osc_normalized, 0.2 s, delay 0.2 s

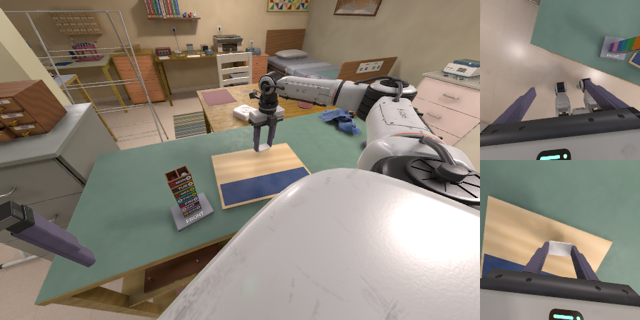R 416 -540 63, 0 0 -100, -36 -93 0, 57. L 350 106 225, 0 0 -100, 0 -100 0, 128. Base. Head -48 43. Camera 125 -62 496, 48 -54 -68, -75 -66 0

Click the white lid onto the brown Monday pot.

[0.008, 0.313, 0.171, 0.004, -0.002, 0.027, 0.25, 0.000, 0.000, 0.000, 0.000, 0.000, 0.000, -1.00, 0.000, 0.000, 0.000, 0.000, 0.000]
